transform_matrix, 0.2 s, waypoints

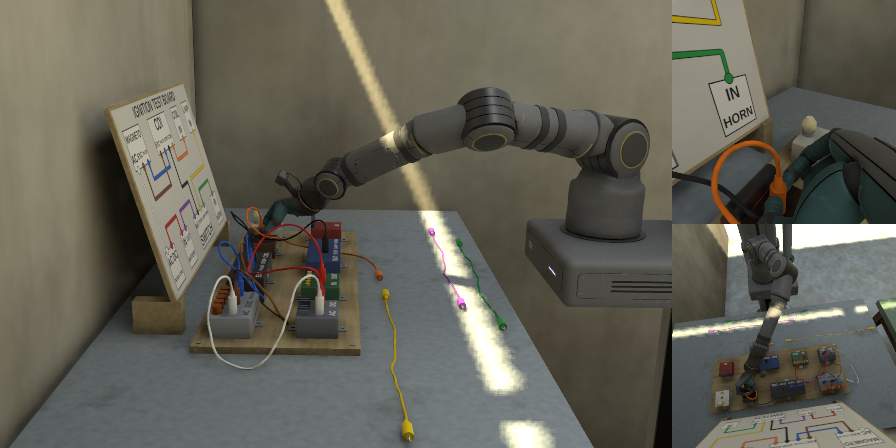R 699 -131 56, 65 10 -75, 17 -99 2, 3, tips 16 27 91, 15 48 93, 5 37 53. Base. Camera 536 1353 470, 1 -97 -26, -100 -1 1
matrix: 0.739 0.168 0.652 0.699 0.137 -0.986 0.099 -0.131 0.659 0.016 -0.752 0.056; gripper: 0.003; thumb: 0.016 0.027 0.091; index: 0.015 0.048 0.093; middle: 0.005 0.037 0.053
base: 0.000 0.000 0.000

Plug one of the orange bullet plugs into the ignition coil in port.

matrix: 0.749 0.170 0.641 0.700 0.137 -0.985 0.101 -0.130 0.649 0.012 -0.761 0.060; gripper: 0.000; thumb: 0.017 0.048 0.078; index: 0.020 0.027 0.077
